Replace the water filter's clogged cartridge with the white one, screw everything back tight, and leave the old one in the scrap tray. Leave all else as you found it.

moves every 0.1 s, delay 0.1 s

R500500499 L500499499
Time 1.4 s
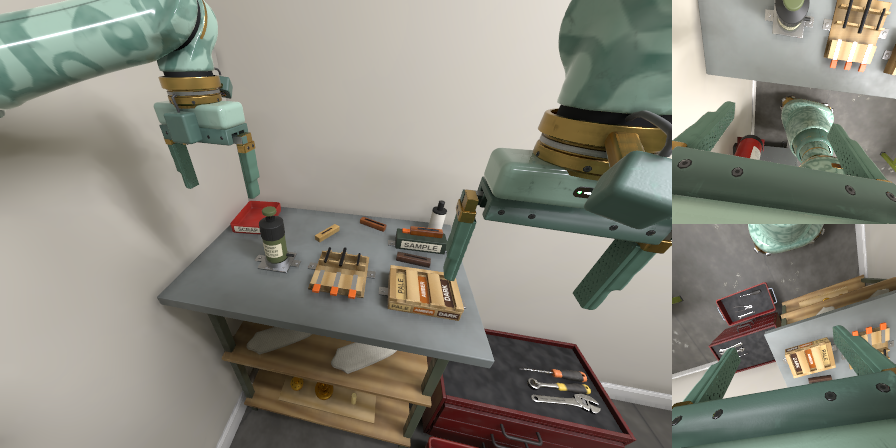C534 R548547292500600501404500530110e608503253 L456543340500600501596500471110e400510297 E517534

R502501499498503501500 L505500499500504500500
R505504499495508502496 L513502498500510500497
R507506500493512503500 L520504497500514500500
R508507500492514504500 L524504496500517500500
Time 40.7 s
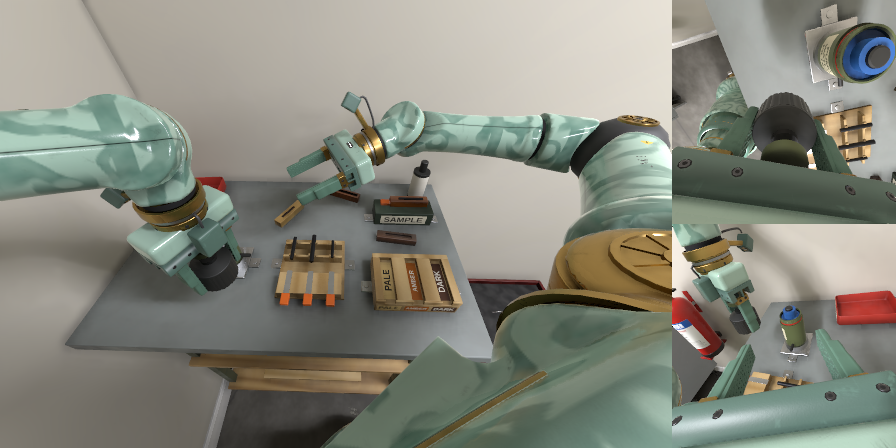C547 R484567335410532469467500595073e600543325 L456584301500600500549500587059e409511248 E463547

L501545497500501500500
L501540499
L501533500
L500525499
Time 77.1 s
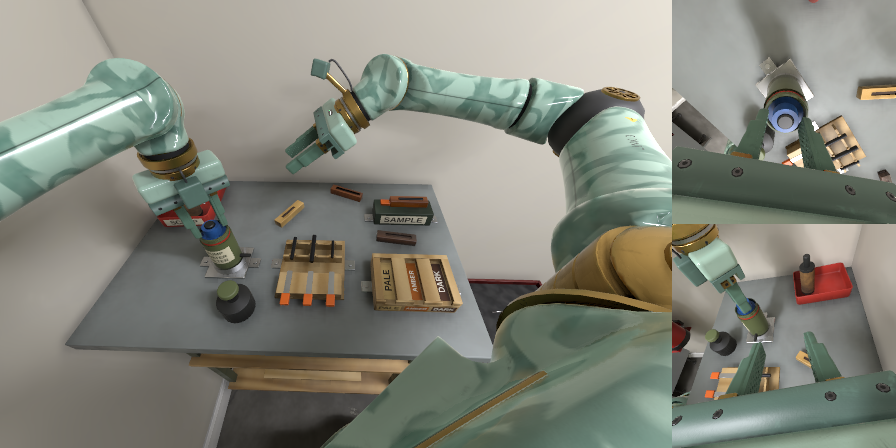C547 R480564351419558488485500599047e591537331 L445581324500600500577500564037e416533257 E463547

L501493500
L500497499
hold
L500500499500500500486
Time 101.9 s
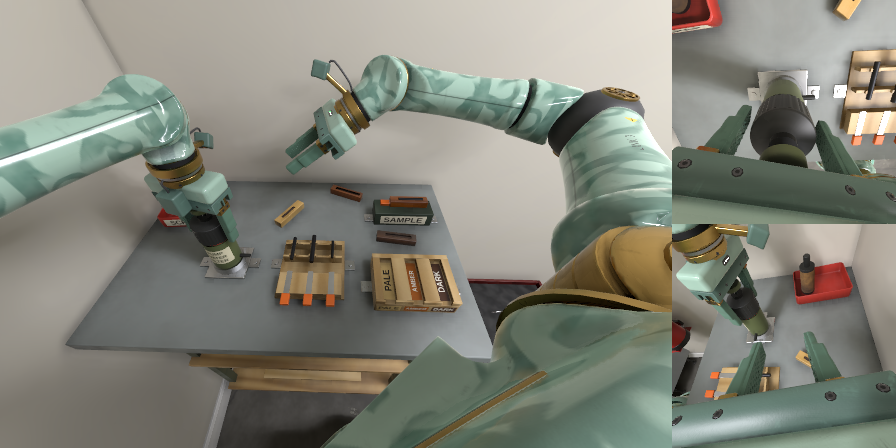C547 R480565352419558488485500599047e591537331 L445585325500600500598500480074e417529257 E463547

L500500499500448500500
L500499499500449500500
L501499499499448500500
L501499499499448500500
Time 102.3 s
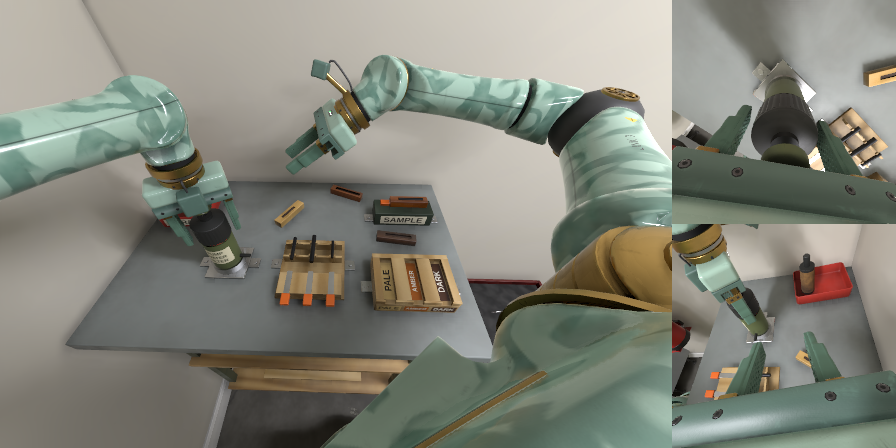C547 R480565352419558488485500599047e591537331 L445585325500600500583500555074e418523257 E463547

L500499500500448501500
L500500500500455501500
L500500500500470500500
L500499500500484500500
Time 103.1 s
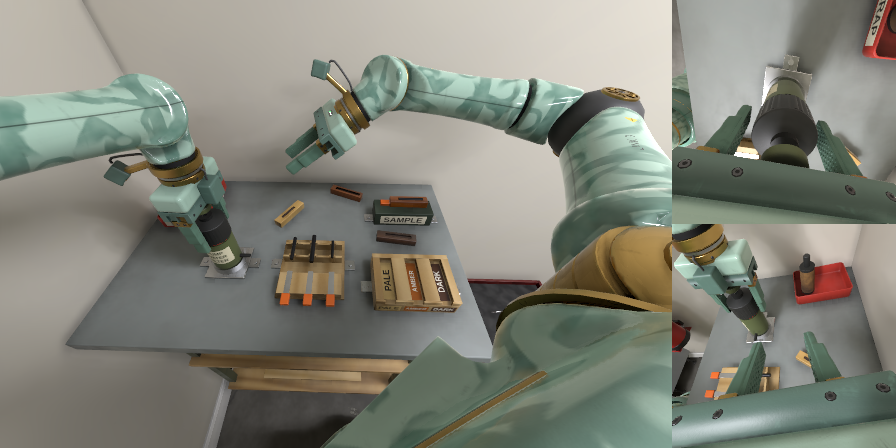C547 R480565352419558488485500599047e591537331 L445585325500600500508500600074e421517258 E463547

L501500499500500500460
L500499499500500500460
L500499499500500500490
L500499499500506500490
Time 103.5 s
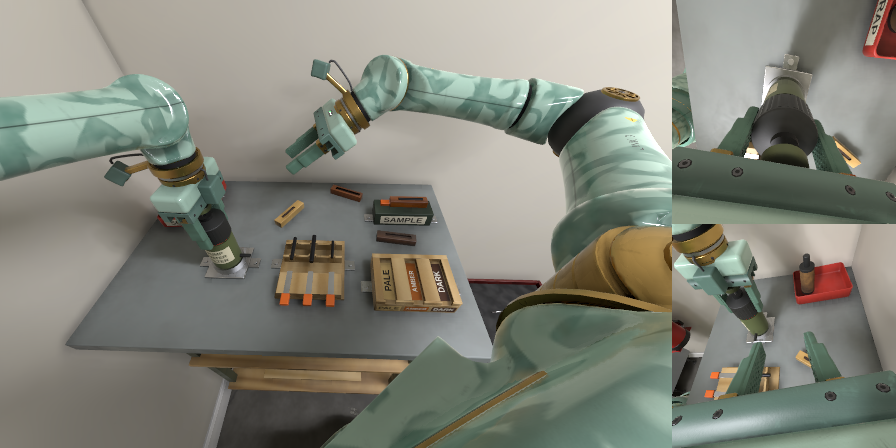C547 R480565352419558488485500599047e591537331 L445585325500600500508500600059e421517257 E463547

L500499499500519500490
L500499499500532499500
L500499499500543499500
L500499500500550499500
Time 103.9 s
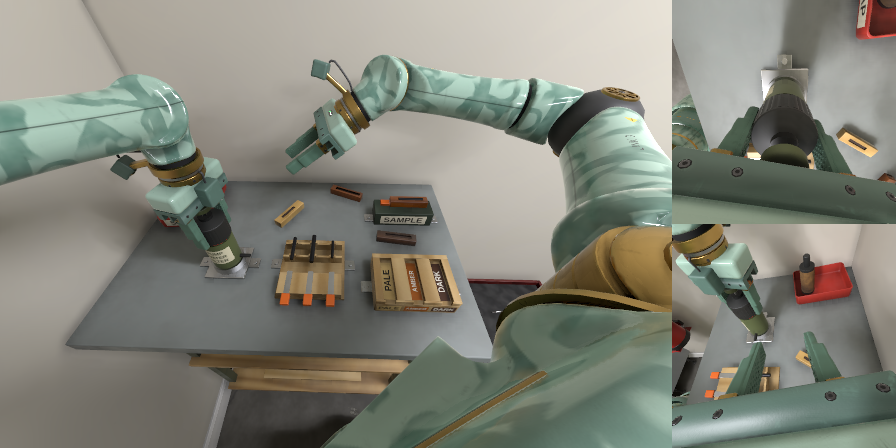C547 R480565352419558488485500599047e591537331 L445585325500600500534500594059e420519258 E463547

L500499500501552499500
L501499500501553499500
L501499501500552499500
L501499501500552499500e498511500
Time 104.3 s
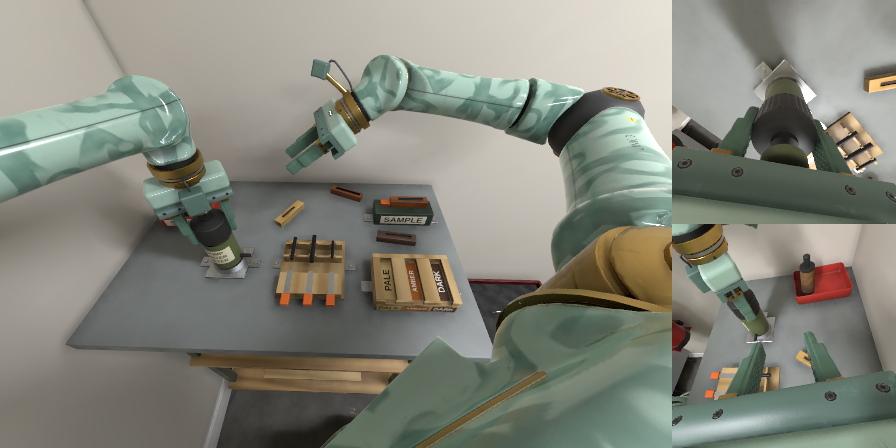C547 R480565352419558488485500599047e591537331 L445585325499600500590501544059e418526258 E463547

L501499501501553499500
L502498501500552499500
L502498501500552498500
L502498502500553498500
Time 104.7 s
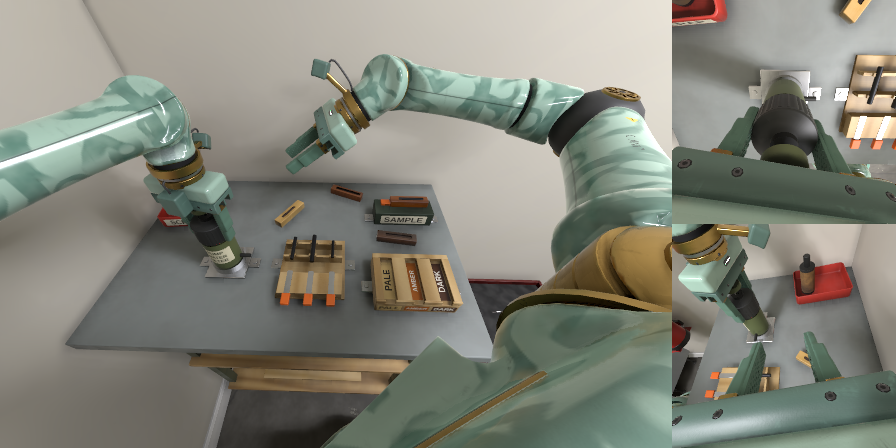C547 R480564351419558488485500599047e591537331 L445585325499600500594501467059e417531258 E463547

L503498501500553499500
L503498501500552499500
L503498501500552499500
L503498501500552499500
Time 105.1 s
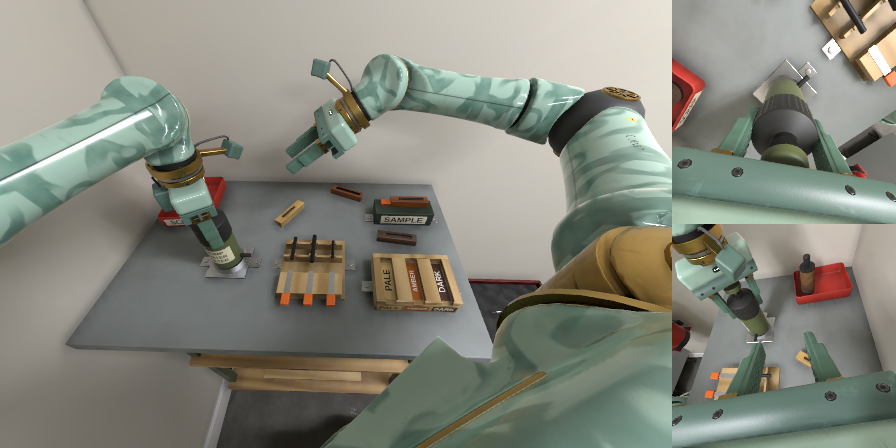C547 R480564351419558488485500599047e591537331 L445586325499600500543501410059e417537258 E463547

L503498501500552499500
L503498500500553499500
L503497500500553499500
L503497500500552499500
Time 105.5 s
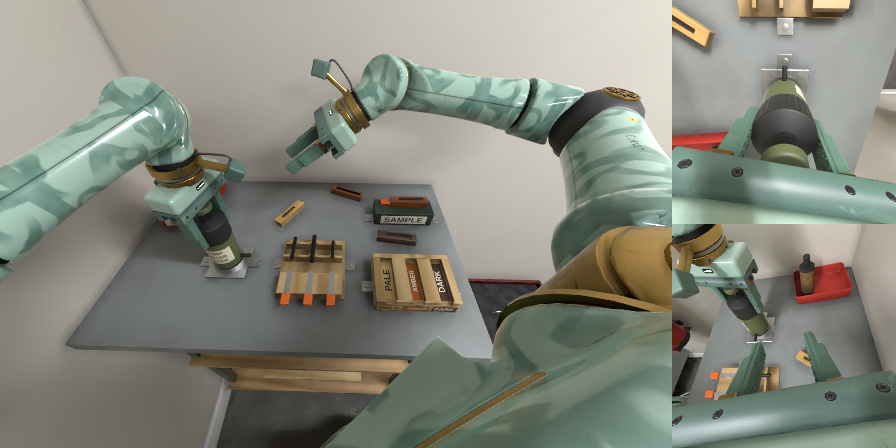C547 R480565351419558488485500599047e591537331 L445586325499600501466500406059e418543258 E463547

L503497500500552500500
L502497500500552500500
L502497499500553500500
L502497499500549500500
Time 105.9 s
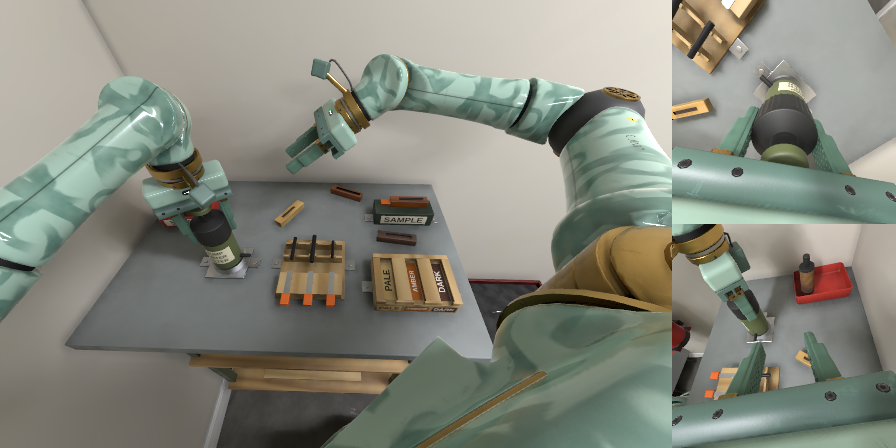C547 R480565351419558488485500599047e591537330 L445586325500600500409500458059e420548258 E463547

L501497499500541500500
L501497499500527500500
L501497499500513500500
hold
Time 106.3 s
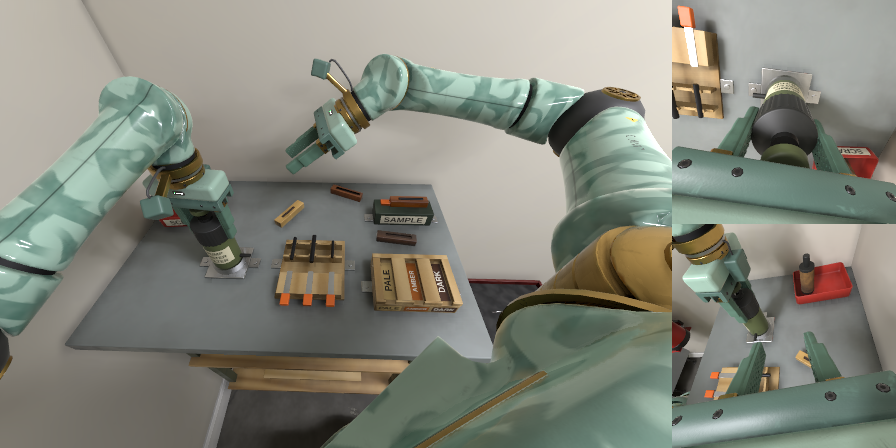C547 R480565351419558488485500599047e591537330 L445586325500600500401500517059e422552259 E463547

hold
L500497499500500500515
hold
hold
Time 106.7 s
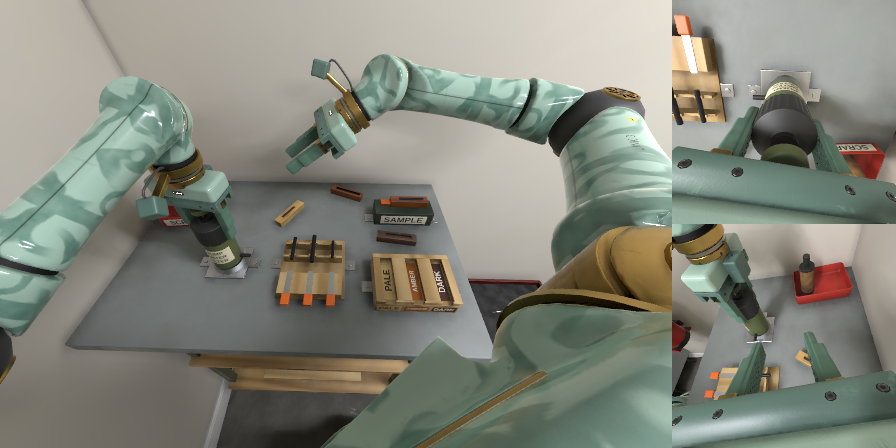C547 R480565351419558488485500599047e591537330 L445586325500600500402500520059e422552259 E463547

hold
L500500500500497500500
L500500500500479500500
L500499499500458500500
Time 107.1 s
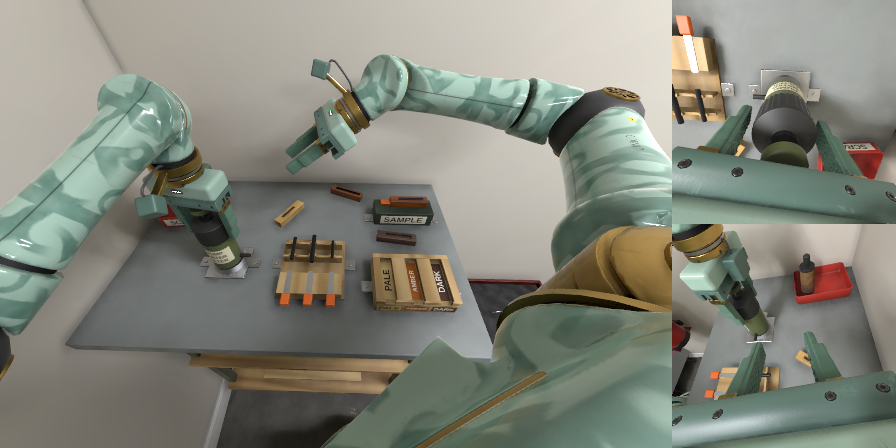C547 R480565351419558488485500599047e591537331 L445586325500600500402500519074e422551259 E463547

L501499499500447500500
L501500499499445500500
L500500499499445500500
L500499499500445500500
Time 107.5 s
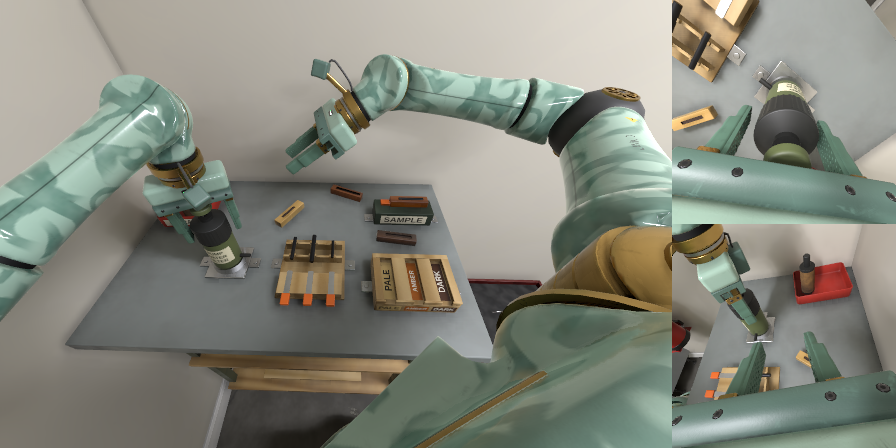C547 R480565351419558488485500599047e591537331 L445586325500600500414500449074e419546259 E463547

L500499499500444500500
L501499499500445500500
L501499499500446500500
L500499499500445500500
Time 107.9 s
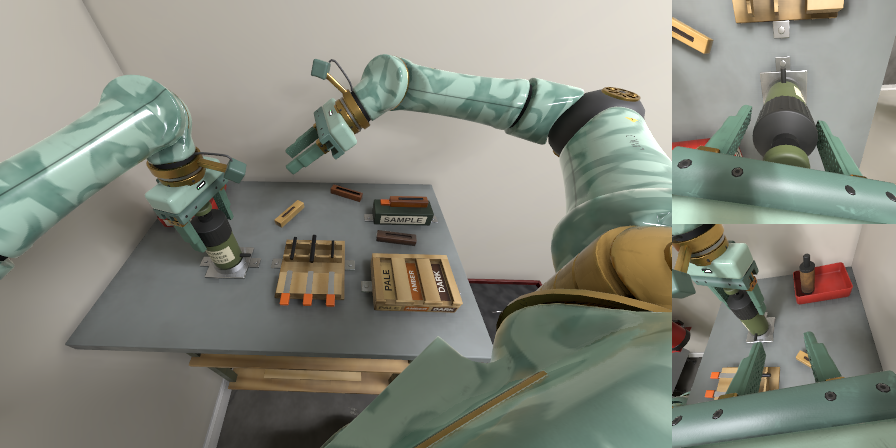C547 R480565351419558488485500599047e591537331 L445586325500600500480500402074e418540258 E463547

L500500499500445500500
L500500499500445500500
L500499499500445500500
L501499499500445499500
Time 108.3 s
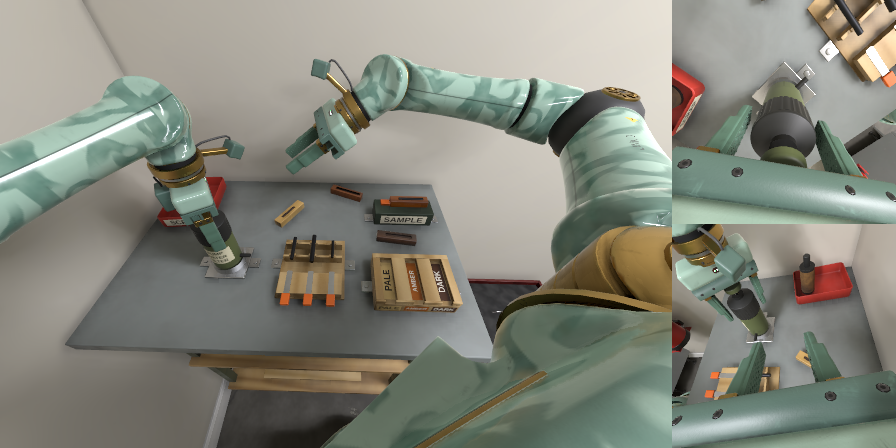C547 R480565351419558488485500599047e591537331 L445586325499600500559501419074e417534258 E463547

L501499499500445500500
L500499499499445500500
L500499500499446500500
L500500500500445500500
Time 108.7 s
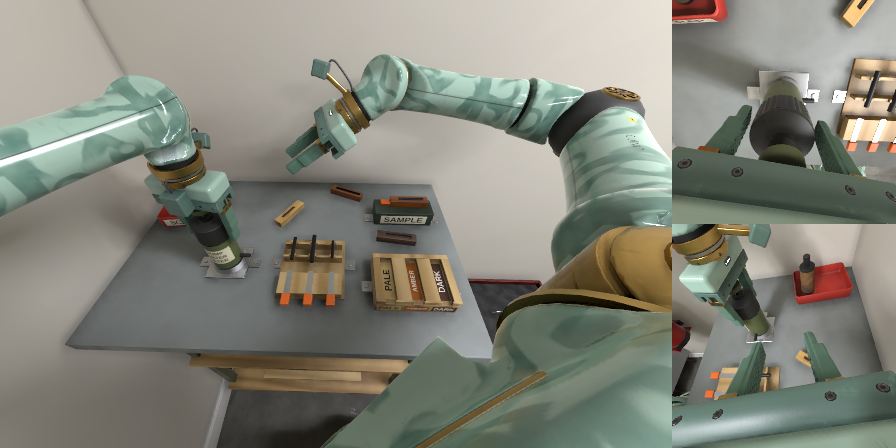C547 R480565351419558488485500599047e591537331 L445585325500600500599500489074e417528258 E463547

L501500499500445500500
L501499498500445500500
L500499499500445500500
L500500499500446500500
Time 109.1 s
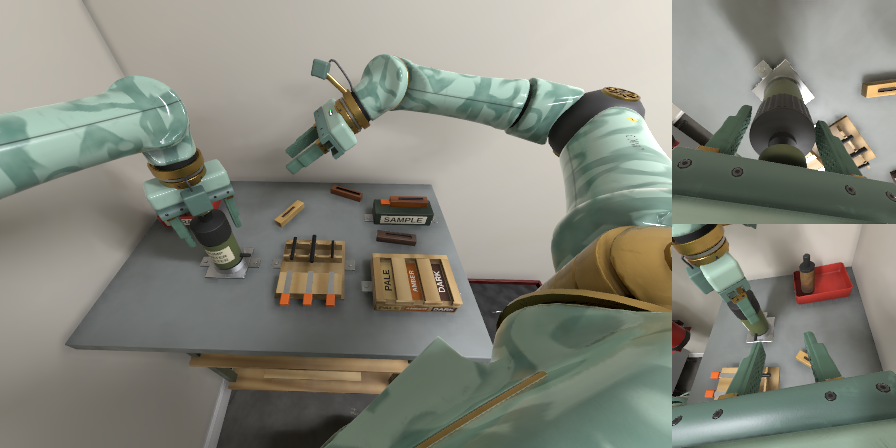C547 R480565351419558488485500599047e591537331 L445585325500600500575500566074e419523258 E463547

L500500499499454500500
L501499499499464500500
L501499500500479500500
L500499500500493501500
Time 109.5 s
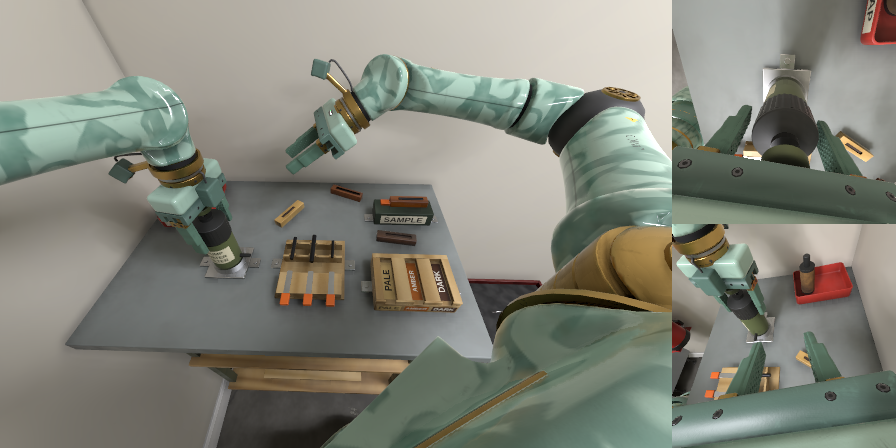C547 R480565351419558488485500599047e591537331 L445586325500600500521500598074e421518258 E463547

L500500499500499500500
L500500499500500500460
L500499499500500500460
L500499499500500500460
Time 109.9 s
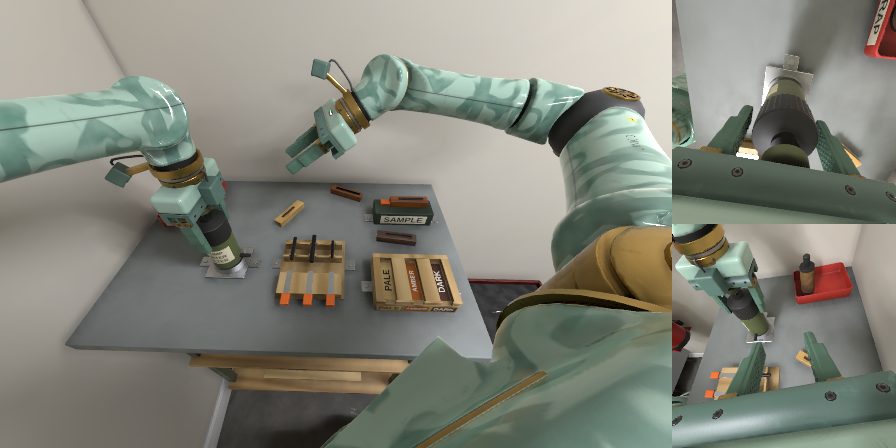C547 R480565351419558488485500599047e591537331 L445586325500600500508500600060e421518258 E463547

L500499499500500500490
L500499499500502500490
L500499499500513500490
L500499499500525500500
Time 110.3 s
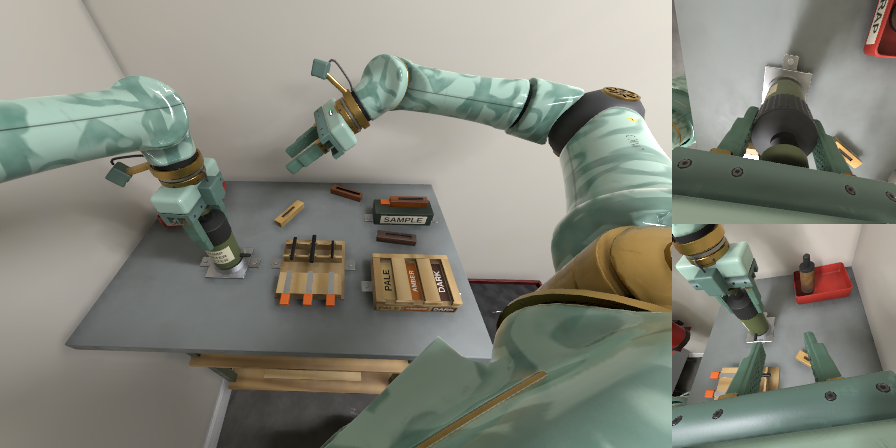C547 R480565351419558488485500599047e591537331 L445586325500600500512500599059e421518258 E463547

L500499499500538500500
L500499499501548499500
L500499500501552499500
L500499500501552499500
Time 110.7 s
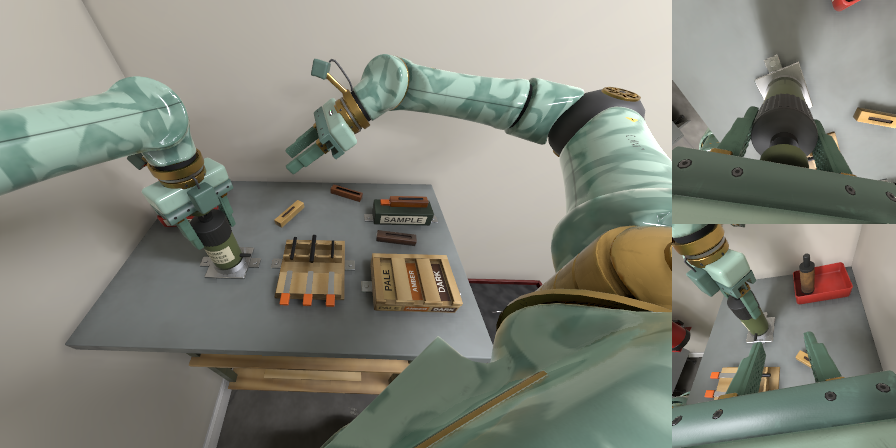C547 R480565351419558488485500599047e591537331 L445586325499600499567501574059e419522257 E463547

L501499501501552499500
L501498501501552499500
L501498501501553499500e497510499
L501498501501553499500
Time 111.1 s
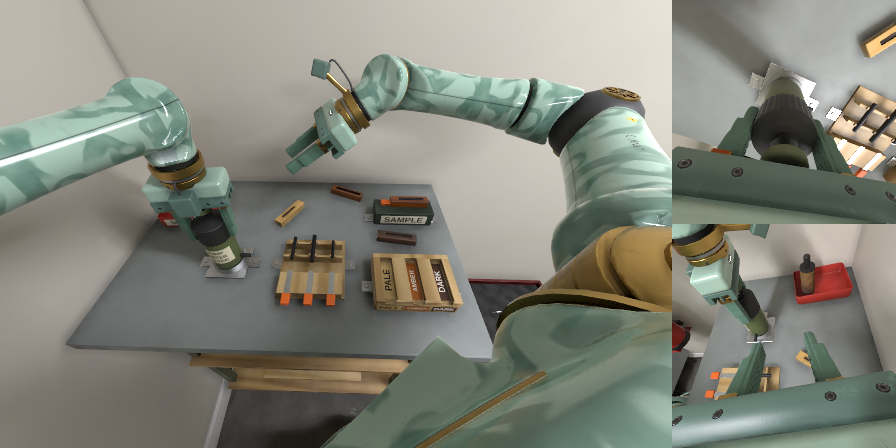C547 R480564351419558488485500599047e591537331 L445586325499600500600501505059e418528258 E463547

L502498501500552499500
L502498502500552498500
L503498502500553498500
L503498501500553498500
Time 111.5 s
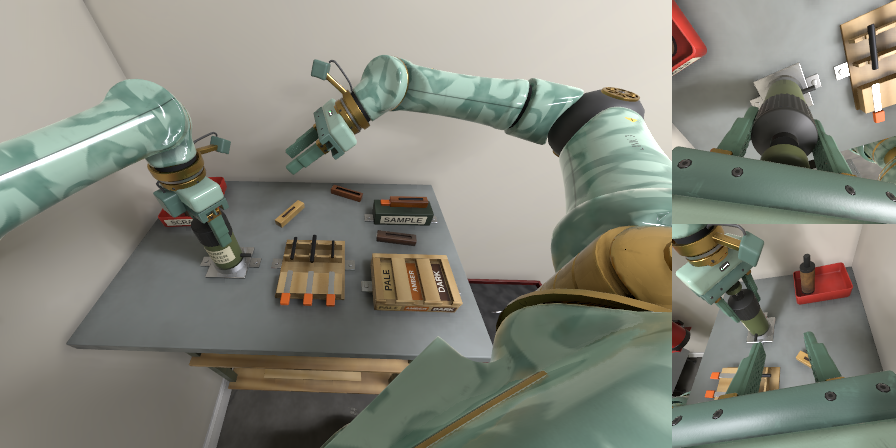C547 R480565352419558488485500599047e591537331 L445586325499600500580501440059e417534258 E463547

L503498501500552499500
L503498501500552499500
L503497501500553499500
L503497501500553499500
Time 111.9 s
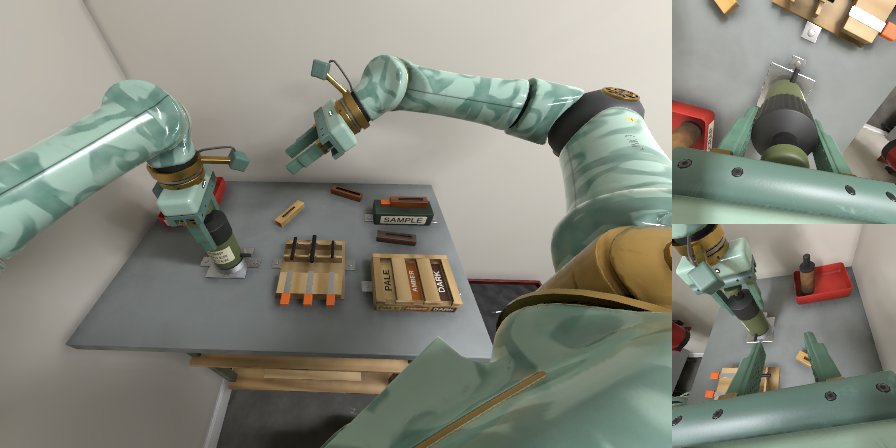C547 R480565352419558488485500599047e591537331 L445587325499600500504501400059e417540258 E463547

L503497500500553499500
L503497500500553499500
L503497500500552499500
L503497500500552500500
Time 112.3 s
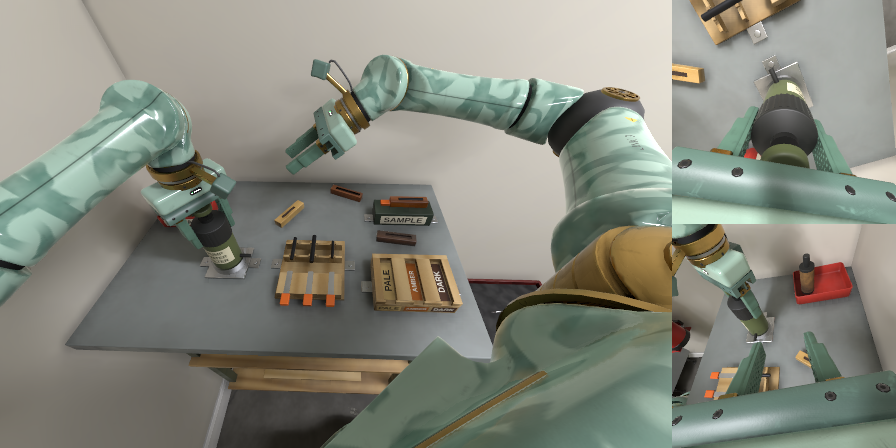C547 R480565351419558488485500599047e591537330 L445587325500600501438500421059e418545258 E463547

L502497499500546500500
L502497499500540500500
L502497499500534500500
L501497499500529500500
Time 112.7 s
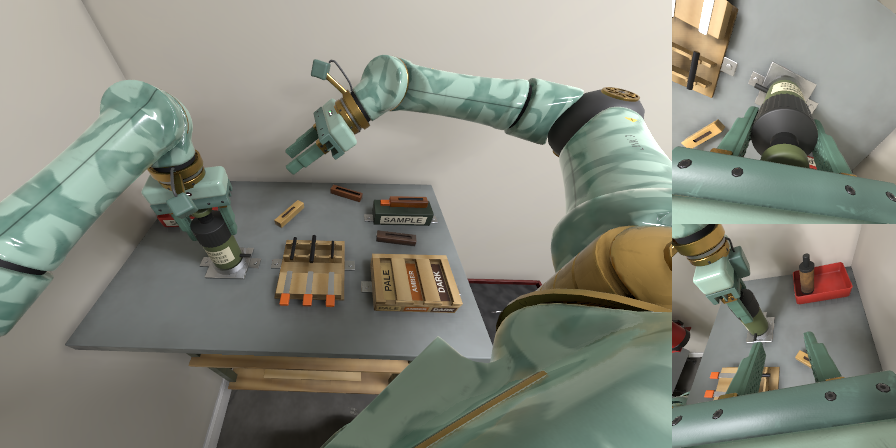C547 R480565351419558488485500599047e591537330 L445587325500600500401500485059e420550258 E463547

L501497499500524500500
L501497499500520500500
L501497499500514500500
hold
